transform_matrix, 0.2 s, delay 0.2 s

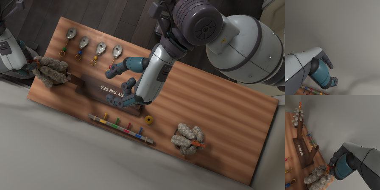R 702 -437 277, 0 0 -100, 84 55 1, 1, tips 21 46 152, 32 67 154, 9 69 153. L 693 -86 549, 33 -74 -59, -92 -40 -1, 20, tips 22 -30 154, 23 -87 155, 9 -54 93. Base. Camera 730 11 1166, -7 -3 -100, -36 93 0
right matrix: -0.547 0.837 0.004 0.702 0.837 0.547 0.003 -0.437 0.000 0.005 -1.000 0.277; gripper: 0.001; thumb: 0.021 0.046 0.152; index: 0.032 0.067 0.154; middle: 0.009 0.069 0.153
left matrix: 0.224 -0.917 0.329 0.693 -0.544 -0.398 -0.739 -0.086 0.809 -0.013 -0.588 0.549; gripper: 0.020; thumb: 0.022 -0.030 0.154; index: 0.023 -0.087 0.155; middle: 0.009 -0.054 0.093
base: 0.000 0.000 0.000

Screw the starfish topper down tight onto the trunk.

right matrix: -0.213 0.977 -0.006 0.702 0.977 0.213 -0.004 -0.438 -0.002 -0.007 -1.000 0.261; gripper: 0.000; thumb: 0.027 0.080 0.137; index: 0.030 0.051 0.147; middle: 0.008 0.055 0.146
left matrix: 0.225 -0.917 0.328 0.695 -0.545 -0.398 -0.738 -0.087 0.808 -0.012 -0.590 0.549; index: 0.023 -0.086 0.155
